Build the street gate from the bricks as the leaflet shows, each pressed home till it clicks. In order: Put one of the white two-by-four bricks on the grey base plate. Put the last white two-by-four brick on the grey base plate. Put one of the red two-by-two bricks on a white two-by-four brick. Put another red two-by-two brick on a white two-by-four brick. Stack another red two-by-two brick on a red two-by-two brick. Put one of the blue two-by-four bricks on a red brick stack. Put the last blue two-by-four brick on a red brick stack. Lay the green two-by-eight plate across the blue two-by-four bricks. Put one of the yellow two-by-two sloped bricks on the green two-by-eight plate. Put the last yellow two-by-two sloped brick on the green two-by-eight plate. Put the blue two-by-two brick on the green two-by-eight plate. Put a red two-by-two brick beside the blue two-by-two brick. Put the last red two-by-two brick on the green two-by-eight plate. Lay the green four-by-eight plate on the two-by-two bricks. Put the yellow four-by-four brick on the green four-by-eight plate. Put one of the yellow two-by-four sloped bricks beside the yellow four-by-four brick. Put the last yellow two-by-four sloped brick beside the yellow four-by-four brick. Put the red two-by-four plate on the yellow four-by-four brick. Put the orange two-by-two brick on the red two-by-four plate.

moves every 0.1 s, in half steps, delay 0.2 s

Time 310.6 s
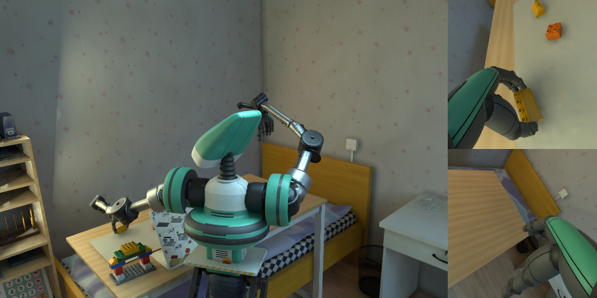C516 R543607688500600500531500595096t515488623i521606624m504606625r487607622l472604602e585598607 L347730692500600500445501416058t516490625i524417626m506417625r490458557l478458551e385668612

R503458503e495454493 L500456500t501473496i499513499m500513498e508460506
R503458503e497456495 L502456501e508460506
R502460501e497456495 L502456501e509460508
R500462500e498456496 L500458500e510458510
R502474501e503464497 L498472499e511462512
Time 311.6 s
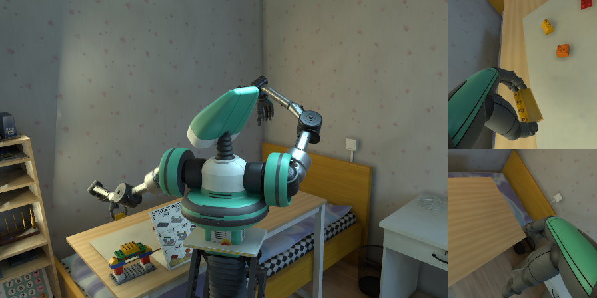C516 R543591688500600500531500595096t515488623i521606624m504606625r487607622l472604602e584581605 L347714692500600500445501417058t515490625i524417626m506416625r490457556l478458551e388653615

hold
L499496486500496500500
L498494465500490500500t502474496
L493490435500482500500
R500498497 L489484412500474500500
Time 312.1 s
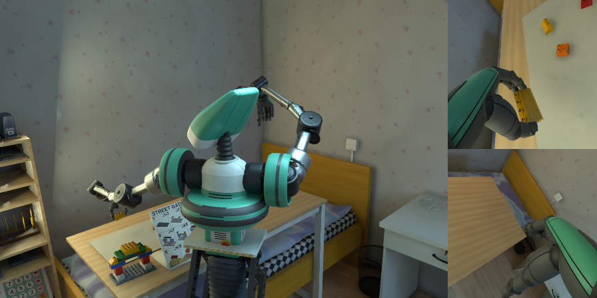C516 R543591688500600500531500595096t515488623i521606624m504606625r487607622l472604602e584581605 L347713689500600500447500415058t515490625i524417626m506416625r490457556l478458551e388656610

L487480392498470499500
L486478383498468499500
L486478381498466499500
L486478381498466499500
L489480380498466499500
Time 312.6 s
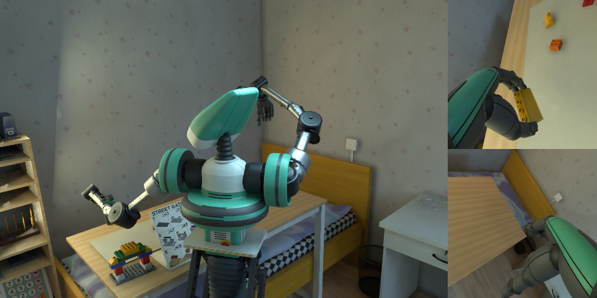C516 R543591688500600500531500595096t515488623i521606624m504606625r487607622l472604602e584581605 L345708664500600500470500405058t516490625i524417626m506417625r490457556l478458551e391667581

L488480382498466499500
L489480383498466499500
L489480383498466499500
L489480383498468499500
L488480382498468499500
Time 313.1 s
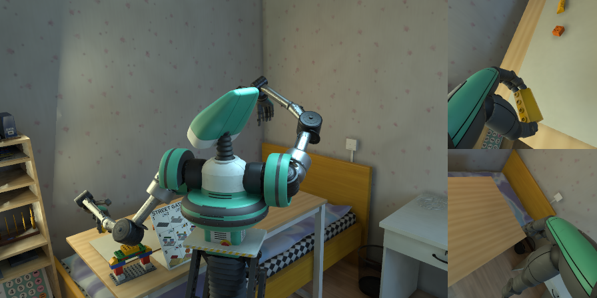C516 R543591688500600500531500595096t515488623i521606624m504606625r487607622l472604602e584581605 L343702634500600500499500400058t516490625i524417626m506417625r490457556l478458551e404671559

L489480383498468499500
L489480383498466499500
L488478385498466499500
L488478385498466499500
L488480385498468499500
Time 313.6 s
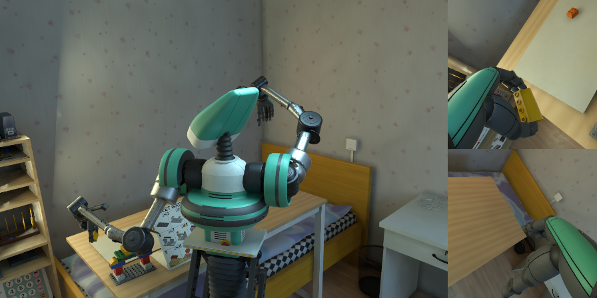C516 R543591688500600500531500595096t515488623i521606624m504606625r487607622l472604602e584581605 L341697605500600500527500404058t516490625i524417626m506417625r490457556l478458551e417671544

L486480383498468499500e543502478
L487480389500468500500e536522506
L488482397500470500500e526536529
L491486416498476499500e511532534
L492488434498482499500e502522530
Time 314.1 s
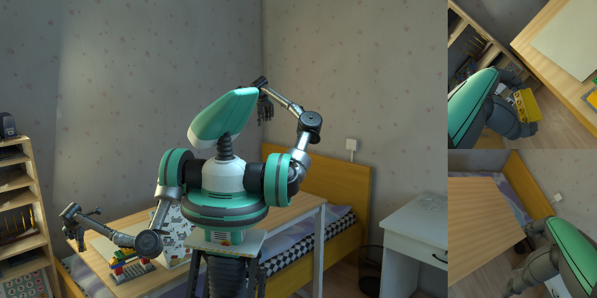C516 R543591688500600500531500595096t515488623i521606624m504606625r487607622l472604602e584581605 L340692579500600501550501414058t516490625i524417626m506417625r490457556l478458551e427673541

L494492459497488500500e499512520
Le498506509
hold
Lt503474496i499512499
hold
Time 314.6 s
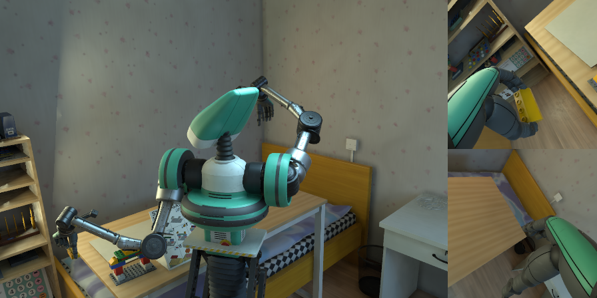C516 R543591688500600500531500595096t515488623i521606624m504606625r487607622l472604602e584581605 L339690567500600500560500420058t516490625i524417626m506417625r490457556l478458551e427676546

hold
B504497500
B511493500
L503498500 B520487500
B528482500
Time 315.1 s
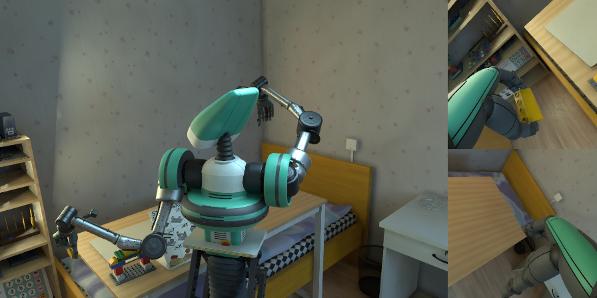C516 R543591688500600501531499595096t515488623i521606624m504606625r487607622l472604602e585581606 L339690567500600500560500420058t517490625i524417626m506417625r490457556l478458551e429676547

B535477500
B540474500
B544471500
B547469500
Lt500474496m499512498 B549468499
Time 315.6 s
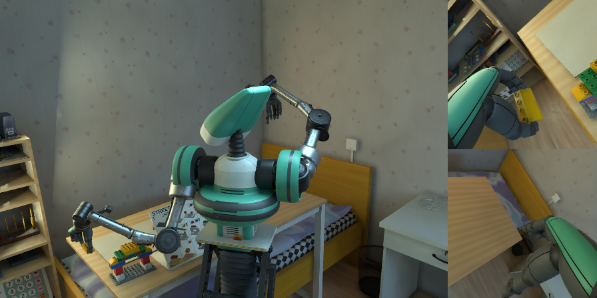C516 R559591700500600500531500595096t515488623i521606624m504606625r487607622l472604602e602581619 L355690579500600500560500420058t517490625i524417626m506417625r490457556l478458551e445676559

B549468499
B548469500
B545470500
B541473500
B536476500
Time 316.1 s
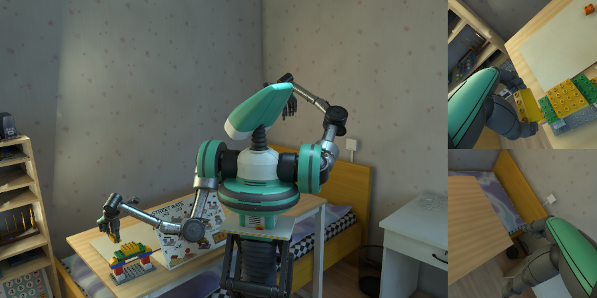C516 R582591718500600500532500595096t515488623i521606624m504606625r487607622l472604602e624581636 L377690597500600500560500420058t516490625i524417626m506417625r490457556l478458551e468676577

B530481500
L496502499501500498500 B522485500
B514491500
L495502496
hold
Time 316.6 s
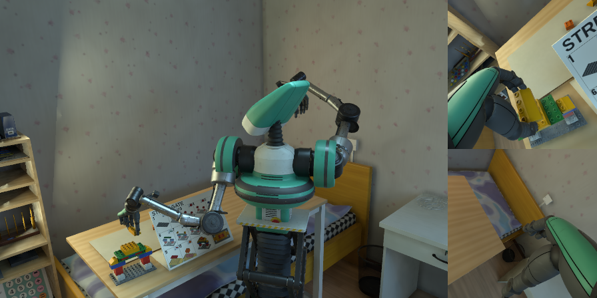C516 R597591730500600500532500595096t515488623i521606624m504606625r487607622l472604602e637581646 L393689609500600500560500420058t516490625i524417626m506417625r490457556l478458551e481676587

hold
hold
hold
hold
hold
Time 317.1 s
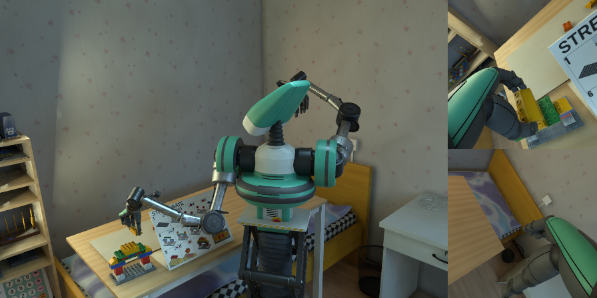C516 R596591729500600501532499595096t515488623i521606624m504606625r487607622l472604602e637581646 L392690608500600500560500420058t516490625i524417626m506417625r490457556l478458551e481676587

hold
hold
L500516500e505512517
L505532504502502501500e509522530
L508544506503504503500e514526534
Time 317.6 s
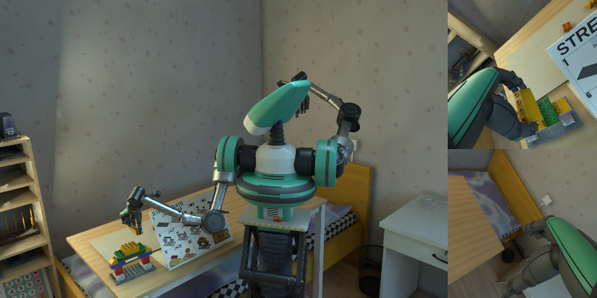C516 R597591730500600500532500595096t515488623i521606624m504606625r487607622l472604602e637581647 L392690609500600500560500420058t516490625i524417626m506417625r490457556l478458551e481677588

L508546506e515524533
L505540504502504501500e512520530
L503530503e507514526
L502518501
hold
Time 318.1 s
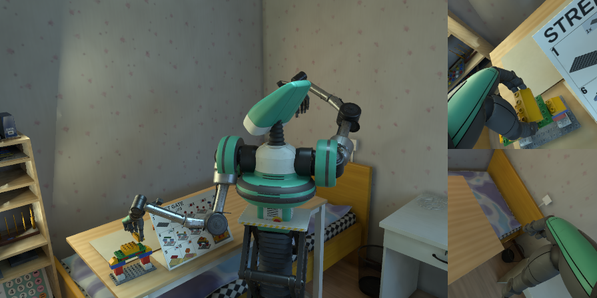C516 R597591730500600500532500595096t515488623i521606624m504606625r487607622l472604602e637581647 L394701610499600502558502418058t516490625i524417626m506417625r490457556l478458551e484682596

hold
hold
L502508501e502506510
L502518501499502502500e505510517
L502524501t500474496e505512522
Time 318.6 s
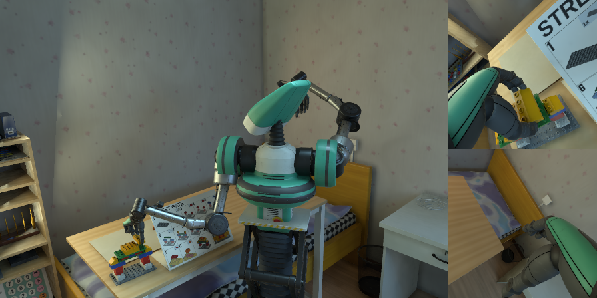C516 R597591730500600500532500595096t515488623i521606624m504606625r487607622l472604602e637581647 L394703610499600502558502418058t516490625i524417626m506417625r490457556l478458551e484683597

L500520500e502510520
Le501506514
L500504500
hold
hold
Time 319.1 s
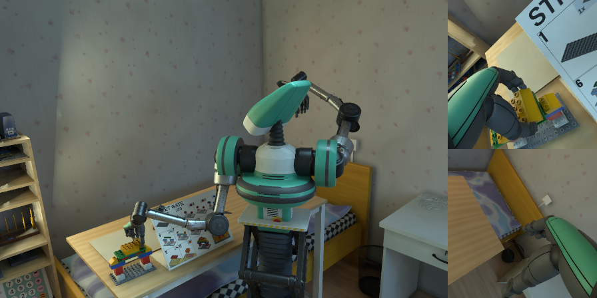C516 R597591730500600500532500595096t515488623i521606624m504606625r487607622l472604602e637581647 L394706610498600501557502418058t515489624i524417626m506416626r490457556l478458551e484685601

hold
L503502500500498500500
L503506500500496500500
L501508498
L500506500500498500500
L498504499
L497502497
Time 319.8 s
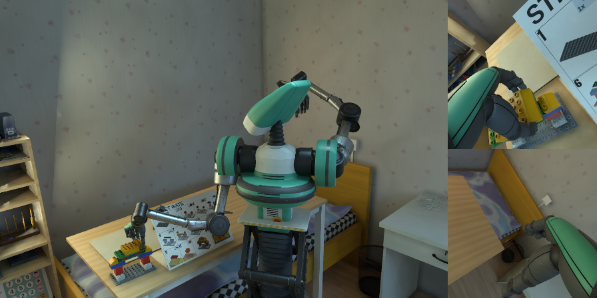C516 R597591730500600500532500595096t515488623i521606624m504606625r487607622l472604602e637581647 L394708610498600501559502419058t515489624i524417626m506416626r490457556l478458551e485685602

L497502497
L497504497
L497506500
L500510500
L500510500
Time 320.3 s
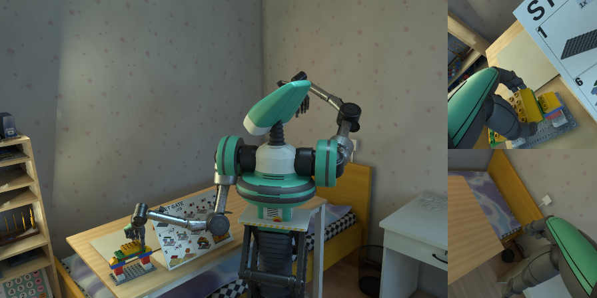C516 R597591730500600500532500595096t515488623i521606624m504606625r487607622l472604602e637581647 L394708610498600501559502419058t515490624i524417625m506417626r490457556l478458551e485685602

L500510500
L500510500501500498500
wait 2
L500504500t501487499i500506500m500507499
L500500500t500501500i500501500m500501500
L500500500i500499500m500499500
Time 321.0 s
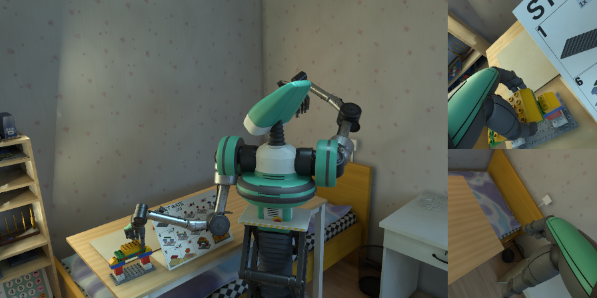C516 R597591730500600500532500595096t515488623i521606624m504606625r487607622l472604602e637581647 L394708609498600502559503419059t515490624i524416626m506416626r490457556l478458551e485685602

Lt500501500i500498500m500498500
Lt500501500i500498500m500498500
Lt500502500i500497500m500497500
Lt500505500i500495500m500496500r500500503l500500502
Lt500504500i500497500r500501504l500501503
L499498502t500502500r500502507l501502506
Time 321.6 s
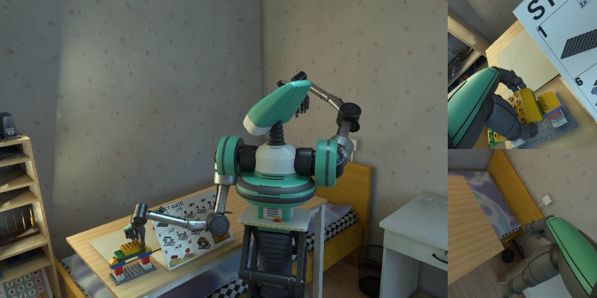C516 R597591730500600500532500595096t515488623i521606624m504606625r487607622l472604602e637581647 L394708609498600502559502419066t515493624i524413626m506413626r490457556l478458551e485685602

L500490500
L500474500r500500503l500500503
L500464500r500500502l500500502
L500460500r500500502l500500502
L505468494
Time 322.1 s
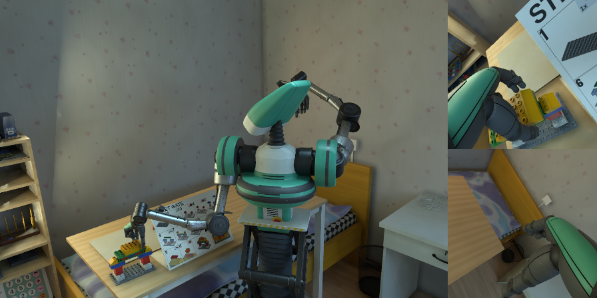C516 R597591730500600500532500595096t515488623i521606624m504606625r487607622l472604602e637581647 L394705610498600502559502419071t515496624i524411626m506410626r490459563l478460557e484684601

L515482484498500499500r500500502
L526496475e516504503
L531502471498500499500l500501501e516510515
L530504473498500499500e514512521
L525504479e509510518
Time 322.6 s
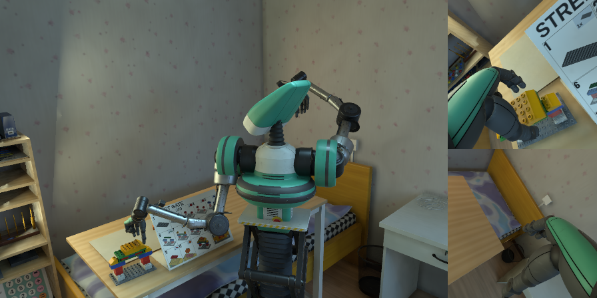C516 R597591730500600500532500595096t515488623i521606624m504606625r487607622l472604602e637581647 L398700606499600501559502419071t515496624i524411626m506410626r490459566l478460559e486685601

L515506484e505506517
L508514493500500497500e502506517
L501522498e500506516
L500528500
L500526497
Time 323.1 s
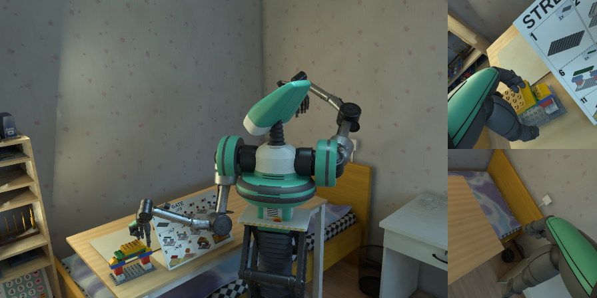C516 R597591730500600500532500595096t515488623i521606624m504606625r487607622l472604602e637581647 L402703603500600500559500419071t515496624i524411626m506410626r490459566l478461560e487687605

L500528497
L500532497m500500501
L501532498e504504514
L503532497e502504517
L501530496m500501503
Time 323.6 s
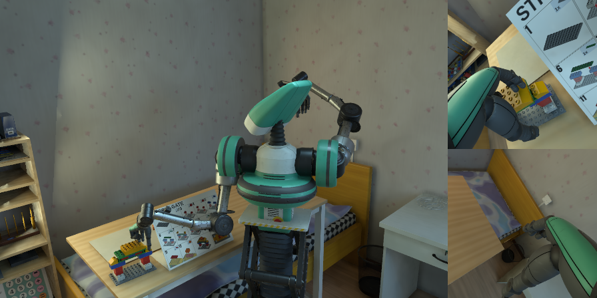C516 R598591730500600500532500595096t515488623i521606624m504606625r487607622l472604602e637581647 L402705602497600502559503419071t515496624i524411626m507410623r490459566l478461560e488687607

Lm500501504
Lm499501505
Lm499502505
L500528497m499502505
Lm499502505
